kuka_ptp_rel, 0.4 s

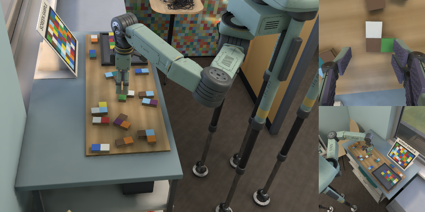R joints -53 98 78 119 78 97 134, 639 -50 63, 1 0 -100, 35 94 0, 66. Torso joints 583. Base. Camera 943 936 879, -32 -68 -66, -93 35 9

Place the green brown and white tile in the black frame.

PTP_REL {A1 -1.25, A2 -0.72, A3 0.74, A4 -0.38, A5 0.66, A6 0.04, A7 2.31}
